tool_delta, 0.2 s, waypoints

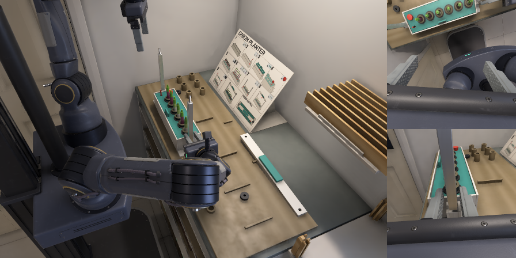R -8 747 752, -36 21 91, 93 0 36, 26. L -162 420 865, 6 100 0, 0 0 -100, 110. Base. Camera 854, 0 69 73, 100 0 0

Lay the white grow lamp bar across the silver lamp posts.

R501501482 L494497485501503497500 B500500500
